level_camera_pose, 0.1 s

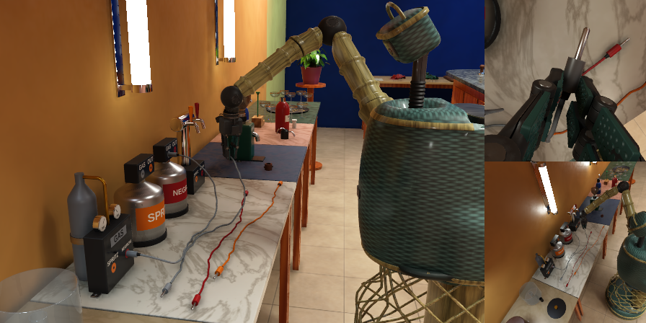R -53 500 1853, -5 99 10, 91 0 41, 16. Base. Camera 722, 0 28 96, 100 0 0
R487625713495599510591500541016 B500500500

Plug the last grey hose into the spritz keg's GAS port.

R482618702494599509585500552000
